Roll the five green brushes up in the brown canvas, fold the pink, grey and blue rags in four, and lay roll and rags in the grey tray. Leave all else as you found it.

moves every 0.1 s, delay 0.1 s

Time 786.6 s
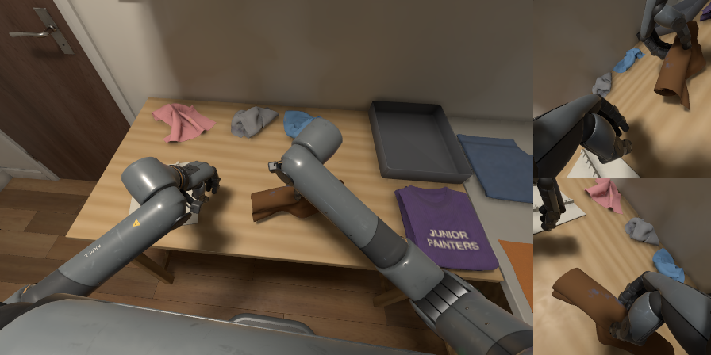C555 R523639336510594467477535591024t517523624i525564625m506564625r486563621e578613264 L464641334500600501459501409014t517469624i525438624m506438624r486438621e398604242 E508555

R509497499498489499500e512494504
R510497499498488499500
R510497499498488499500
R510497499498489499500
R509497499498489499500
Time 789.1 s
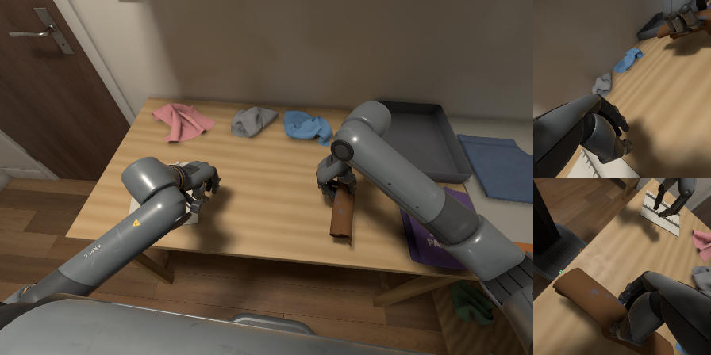C555 R552637333549587494414550511024t517523624i525564625m506564625r486562621e601598266 L464641334500600501459501409014t517469624i525438624m506438624r486438621e398604242 E508555

R502500499
hold
hold
hold
hold
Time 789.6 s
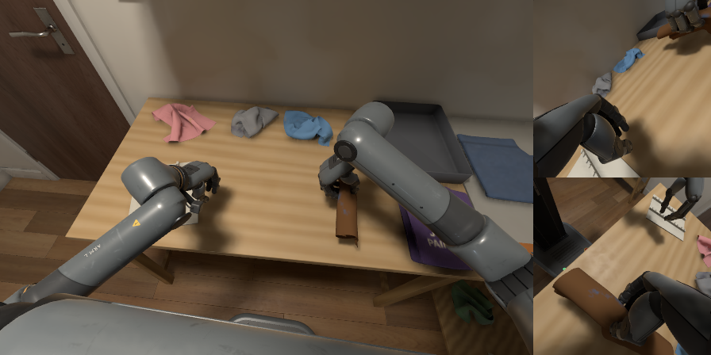C555 R553637333549587495414550509024t517523624i525564625m506564625r486562621e601598266 L464641334500600501459501409014t517469624i525438624m506438624r486438621e398604242 E508555

hold
hold
hold
hold
hold
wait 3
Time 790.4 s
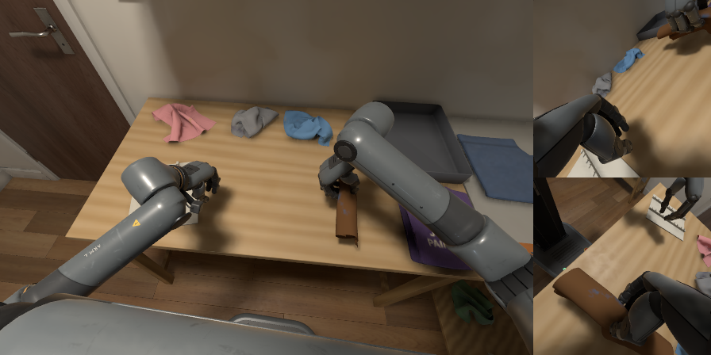C555 R553637333549587495414550509024t517523624i525564625m506564625r486562621e601598266 L464641334500600501459501409014t517469624i525438624m506438624r486438621e398604242 E508555

hold
hold
hold
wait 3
R503505500
R507511500
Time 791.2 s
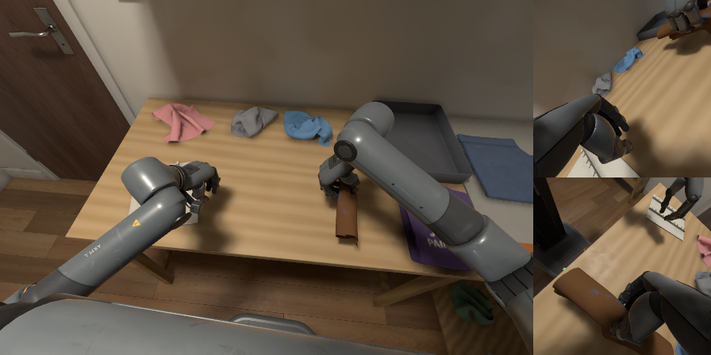C555 R553638333549587495414550509024t517523624i525564625m506564625r486562621e601598266 L464641334500600501459501409014t517469624i525438624m506438624r486438621e398604242 E508555

R508514500
R508513500
R508513500
R508513500
R510510499
